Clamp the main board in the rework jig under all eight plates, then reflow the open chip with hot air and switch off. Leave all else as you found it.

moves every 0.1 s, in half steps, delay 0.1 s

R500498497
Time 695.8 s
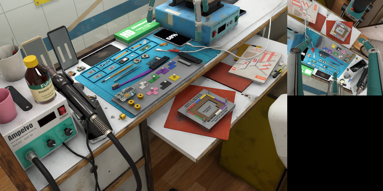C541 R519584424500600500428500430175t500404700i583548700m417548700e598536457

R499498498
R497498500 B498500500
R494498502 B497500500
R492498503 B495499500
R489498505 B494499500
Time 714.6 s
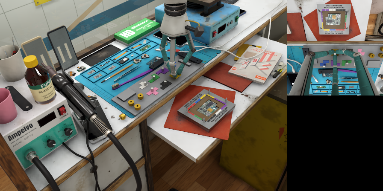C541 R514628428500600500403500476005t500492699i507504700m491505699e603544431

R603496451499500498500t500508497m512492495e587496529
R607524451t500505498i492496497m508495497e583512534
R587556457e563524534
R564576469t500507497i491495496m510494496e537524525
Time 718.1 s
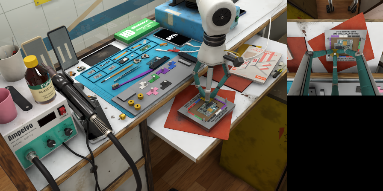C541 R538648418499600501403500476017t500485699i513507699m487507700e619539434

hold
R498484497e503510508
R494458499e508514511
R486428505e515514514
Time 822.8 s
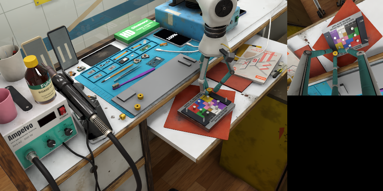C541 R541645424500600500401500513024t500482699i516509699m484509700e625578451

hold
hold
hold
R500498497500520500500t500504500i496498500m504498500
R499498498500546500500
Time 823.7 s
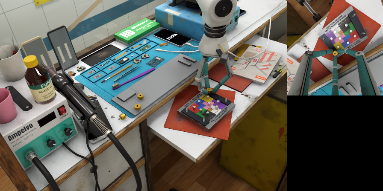C541 R540646424500600500407500538016t500485699i513507700m488507700e625578451

R500496497502648499500i485494495e502488499
R500496497500650500500
R500496497500650500500i485495495m511490495
R500496497500650500500e503488498
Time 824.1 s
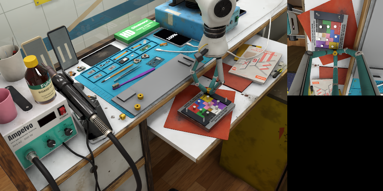C541 R540646424501600500476500597012t500487698i511505699m490507699e625575450

R500496497502650499500
R500496497503650500500
R500496497503650500500e503486498
R500496497501650502500
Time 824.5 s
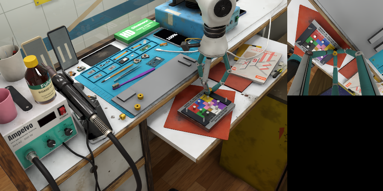C541 R541646424501600500549500587012t500487698i511506699m490507699e625573450

R500496497500650500500
R500496497500650500500e499484496
R499496498500650500500
R498496497502650499500
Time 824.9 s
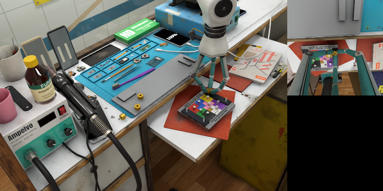C541 R541646424500600500600500509012t500487698i511506699m490507699e626570449

R500496497500652500500t500508498i488495496m511490495
R499496498500652500500t500506498i489496496m509491496e499486496
R500496497502650499500t500507498i487495495m511490495
R499496498502650499500t500509497i486494494m512489494
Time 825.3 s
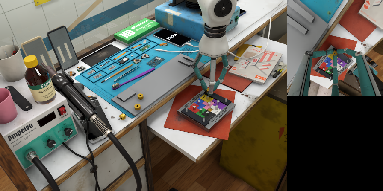C541 R541646424500600499572499430013t500487698i511507699m489507699e626568448

R499496498502650499500e498482494
R499496498501650502500t500508498i488494496m511490495
R499496498503650500500t500509497i486493494m512490494e501474492
R499496498500650500500
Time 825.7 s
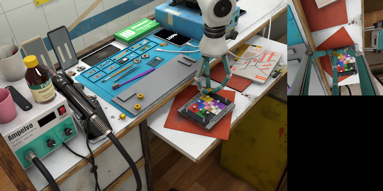C541 R541646424501600500494500400013t500487698i511507699m489506699e626564447

R500496500500650500500
R500496500500644500500i487493495
R502496499502604499500e498484494
hold
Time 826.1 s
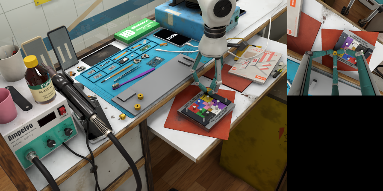C541 R540646424500600500421500439012t500487699i510507699m490506699e626560446

hold
hold
hold
R500496497500500500500
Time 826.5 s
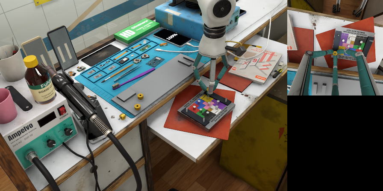C541 R540646424501600500408501460012t500487699i510507699m490507699e626558445

hold
hold
R502494499500478500500t500505499i494496498m506495498
R502492499500452500500t500501500i500500501m501500500
R502490499500414500500t500499500i501500500m499500500
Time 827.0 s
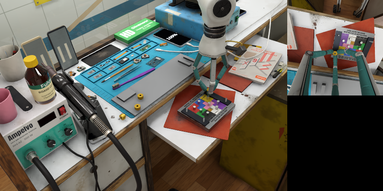C541 R540646424501600500411500455013t500487699i511508699m489507699e626558445

R500492497500384500500t500498499i501500499m499501499e500520507
R500494497500362500500t500498500i501500499m499501500e499524508
R500496497500354500500t500498500m499501500
R500498497500350500500t500499500i501501500
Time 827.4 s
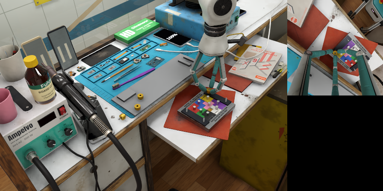C541 R541644424500600500456500410018t500484699i512508699m487508699e626561446

R499500498500350500500t500499500i502501500m498501500e500530510
R499496496500350500500t500499500i503501500m498501500
R500496497500350500500t500498501m498501500e497524507
R500498497500350500500
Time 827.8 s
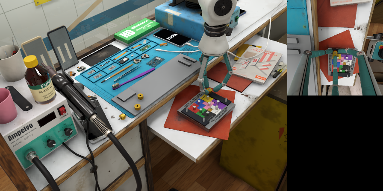C541 R541645424500600500540500408022t500483699i515510699m485509699e626565448

R500498497500350500500m499500500e500524507
R500496497500350500500
R500498497500350500500e499520506
R499498498500350500500
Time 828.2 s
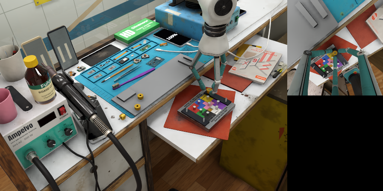C541 R541645424500600500596500470024t500482700i516510699m484509699e626568449

R500498497500350500500
R500496497500350500500e501520504
R500498497500350500500
R500496497500350500500
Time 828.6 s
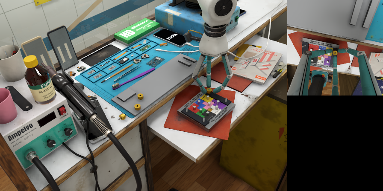C541 R541645424500600500585500553024t500482700i516510699m484509699e625572449

R500498497499350498500e498518504
R499498498499350498500
R499498498500350500500
R500498497498350501500e500516503
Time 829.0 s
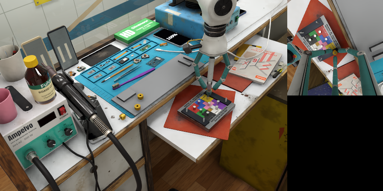C541 R540645424501600500515500599024t500482700i516510699m484509699e625574450

R500498497498350501500
R500498497500350500500
R500498497500350500500
R500502497500350500500e497516502
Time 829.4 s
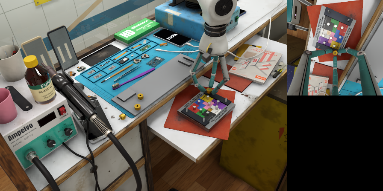C541 R540645424500600500435500576024t500482700i516510699m484509699e625576450

R499504498500358500500
R499502498500398500500
R500500497500444500500
R500498497
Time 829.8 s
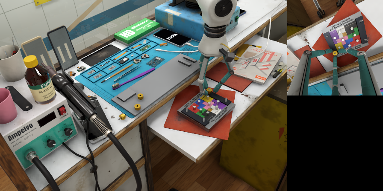C541 R540645424500600500401500513024t500482700i516510699m484509699e625578451

hold
hold
hold
R500498497500520500500t500505500i497498500m504498500
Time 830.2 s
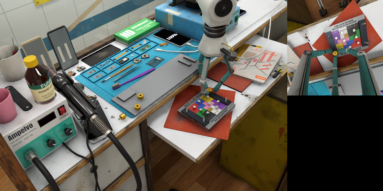C541 R540645424500600500400500508024t500482700i516510699m484509699e625579451

R500498497500546500500
R500498497502586499500t500504500i497498500m504498500e502492499
R500498497502616499500t500502499m501499499
R500496497502636499500t500506498i494496498m506496498
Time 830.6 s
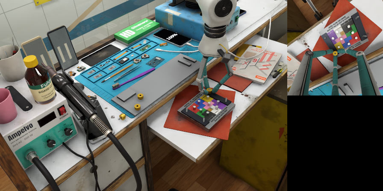C541 R541646424500600500407501538016t500486700i513508699m488508699e625578451

R500496497500644500500t500510496i489493495m512492495
R499496498501648502500i487493495m513491495e504490499
R499496498501648502500t500508497i489495496m510493496
R499496498503650500500t500509497i487495495m512493495
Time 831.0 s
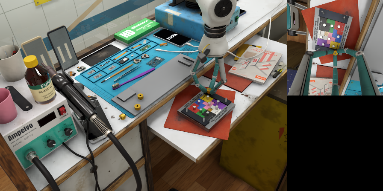C541 R541646424501600500465500593013t500488699i512506698m490506699e625577450

R499496498500650500500e503486498
R499496498500650500500m512494495
R499496498500648500500
R499496498502648499500
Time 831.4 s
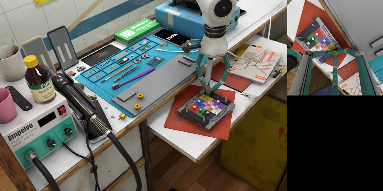C541 R541646424500600500547500588013t500488699i511506698m489506699e625574450

R499496498502648499500e500488497
R499496498503648500500
R502496499503650500500
R502496499503650500500e505482497
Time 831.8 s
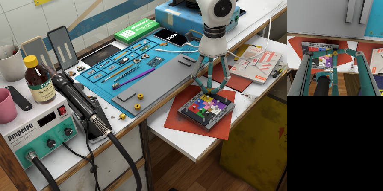C541 R540646424500600500597500523013t500488699i511507698m489506699e625571449

R502496499500650500500
R502496499500648500500
R500496497500648500500
R500496497502648499500e499484496
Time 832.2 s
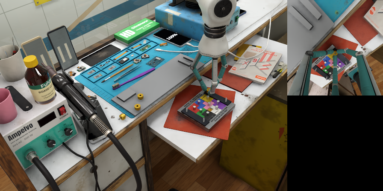C541 R540646424500600500581500441013t500488698i511506698m489507699e626569449

R500496497502648499500
R500496497502648499500t500505498i492498497m507495497e501480494
R500496497500642500500i491500497m506493497
R500496497500602500500t500505499i490502498m505491497
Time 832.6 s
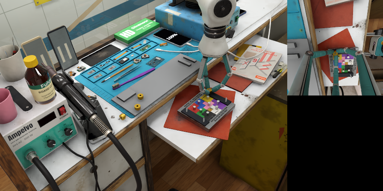C541 R540646424500600500509500400013t500488698i513504698m491510699e626565448

R500496497500556500500i490503498m505490497
Ri490504498m504489497
Ri492498497
Rt500508498i492495497m505488497
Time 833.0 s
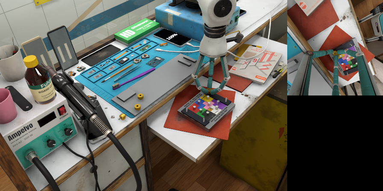C541 R540646424500600500475500403013t500487699i509509698m491509698e626564447

Rt500509497i492493497m506488496
Rt500504498i496497498m503494498
Rt500500499i500501500m500501500
Rt500499500i501501500m499501500
Rt500498500i501501500m498500500
Rt500498500i502501500m498500500
Rt500498500m498500500
R500496497500490500500i500501500
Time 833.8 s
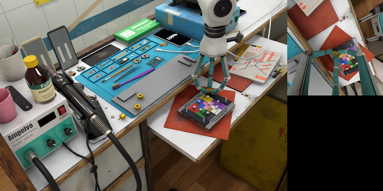C541 R541645424500600500475500403018t500485699i511510698m489510699e626564447

R500496497500470500500t500499500i501500500m498500500
R500498497500444500500t500499500i502499500m498499500e500508503
R500502497500420500500t500499501i503499501m497499501
R500504497500422500500t500499501
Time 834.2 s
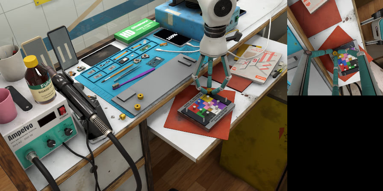C541 R541645424500600500489500401021t500483699i513510698m487510699e626564447

R500502497500448500500
Ri501500500m499500500
hold
hold
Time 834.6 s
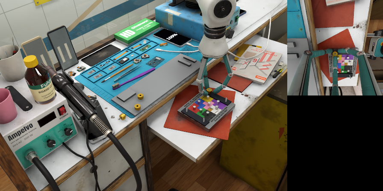C541 R541646424501600500523500403023t500482700i515509699m485509700e626566448

hold
R498498497501502502500t500503500i498499500m503498500
R498498497501506502500t500506500i497498500m505497500
R498498497501518502500i497498500
R498498497500532500500t500506500i497498501m505497500
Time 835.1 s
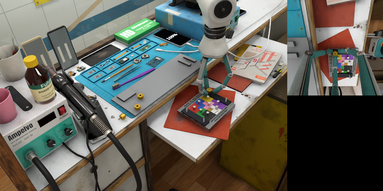C541 R540646424500600500523500403018t500485700i514509699m487508700e626566448

R498498497500558500500t500500499i496498501m505497500
R498498497500582500500t500505498i495497498m505497498e498490497
R499498498500598500500t500514495i485492493m513491493
R500498500500606500500t500521492i476488488m521486489
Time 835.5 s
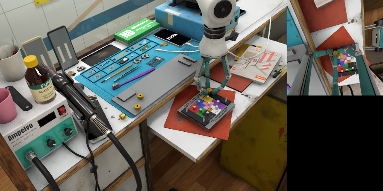C541 R540646424500600500495500400014t500486700i513507700m491507700e626565448

R500498500500608500500t500522491i474487488m521483488
R502496499500604500500i473488488m518481489e499488496
R500496497500574500500t500520492i472490488m516479490
R500496497500538500500i471492488m513477490
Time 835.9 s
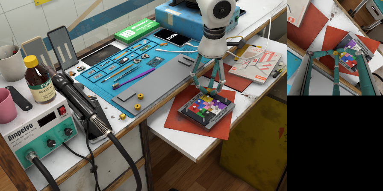C541 R540647424500600500439500421012t500489699i514503699m496510698e626562447

R502496496500492500500i469494488m513477491
R503496493500462500500i468495488m517483491
R503496493500462500500
R503496493500476500500t501519493m519486490
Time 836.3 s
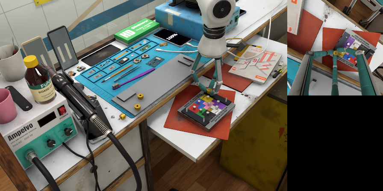C541 R540646424500600500433500426011t500490698i515504699m492503698e626562447

Rt501519493i470490487m521488490
Ri470488487m522489490
hold
Rt501518493i471488487m523490490
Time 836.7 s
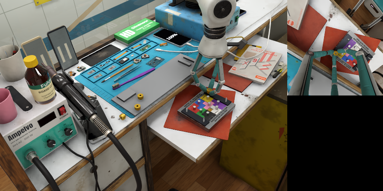C541 R540646424500600500441500420011t500490698i513507699m490502699e626562447

Rt500509497i485494495m512495496
Rt500500501i499500500m500499500
Rt500499500i501501500m499500500
Rt500499500i501501500m499500500
Rt500499499i501501500m499501500
Rt500499499i502502500m498501499
Rt500498499i502501500m498502499
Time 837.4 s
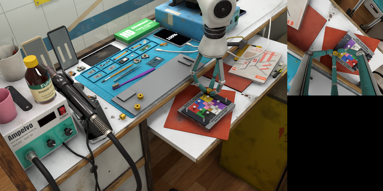C541 R540646424500600500441500419017t500486699i515508700m487503699e626562447

Ri501500500
hold
Rt500499501m498502501
R500496497500488500500t500498501m498503501
R500492497500468500500m499503501
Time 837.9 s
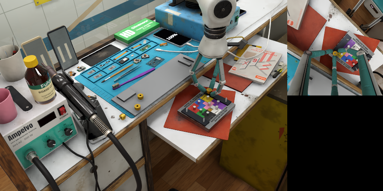C541 R540646424500600500441500419021t500484699i516509700m485506699e626562447

R500490497500440500500e501504502
R500492497500414500500t500499500i500501500m500502500
R500496497502394499500
R500502497502386499500
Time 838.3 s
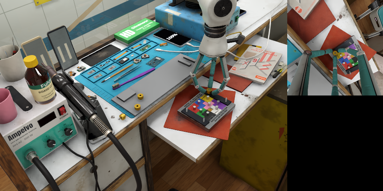C541 R540645424500600500473500404024t500482699i516509700m485509699e626563447

R500506497500402500500
R500504497500438500500
hold
hold
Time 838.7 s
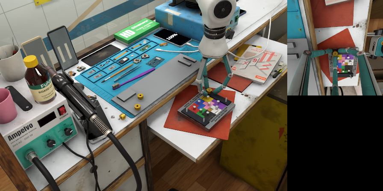C541 R540646424500600500523500403024t500482699i516510700m484509699e626566448

hold
hold
R499496498500502500500t500502500i497498500m502499500
R498496497500508500500t500504500i495497500m504498500
R498496497500518500500m504498500
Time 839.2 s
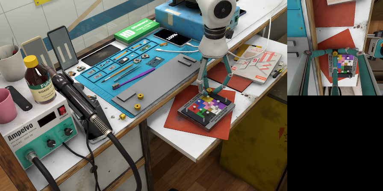C541 R540646424500600500524500403021t500483699i515509700m486509699e626566448

R498498497501532502500t500504500i495497500m504497500
R499498498501558502500t500504500i499500499m504497500e500492497
R499498498500582500500t500499500i499500499m504497500
R499498498500598500500t500503499i491496497m505497498
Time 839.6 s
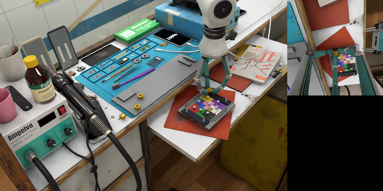C541 R540646424500600500502500400015t500487700i514507700m490506700e626566448

R500498500500606500500t500511496i481490493m513492494
R500498500500608500500t500516494i478488491m516490492e499488496
R501498502500604500500t500516494i478488491m516488492
R502496499500574500500i476489490m515485491
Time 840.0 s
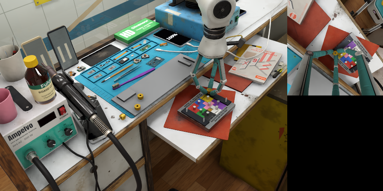C541 R540646424500600500445500416012t500488698i513505699m494509699e626563447

R502496499500538500500i474491490m513483492
R502496496500492500500t500517493i471491488m513479491
R502496496500462500500t500519493i468491487m514477490
R502496496500462500500m514476490
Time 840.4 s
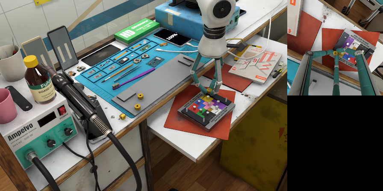C541 R540646424500600500431500428012t500488698i513503699m495509698e626562446

R502496496500476500500
R500496497m516476489
hold
hold
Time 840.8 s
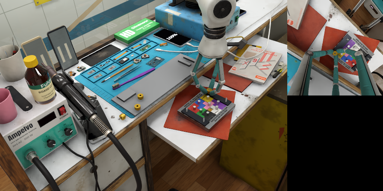C541 R540646424500600499442500419011t500488698i511505699m493508699e626563447

hold
Rt500510497i485495495m509489495
Rt500501500i500499500m500500501
Rt500499500i501500500m499500500
Rt500498500i501501500m499500500
Rt500498499i501501499m498500499
Rt500498499i501502499m498500499
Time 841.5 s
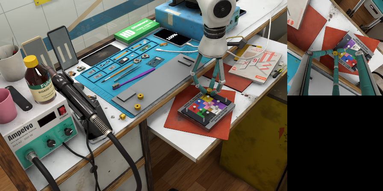C541 R540646424500600499442500419016t500485699i514506700m491510699e626563447

Rt500497500i502502500m496501500
Rt500499500m498501500
R498484497501498502500t500499500i502502500m496501500
R494458495501496502500t500499501m496500500
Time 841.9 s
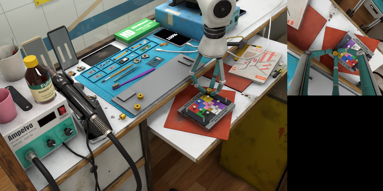C541 R540646424500600500441500419021t500483698i516508700m488511699e626563447

R488434494502478499500t500498501e490476490
R483422490502452499500m498499501e485476489
R471422486502420499500e474478487
R456424482500396500500
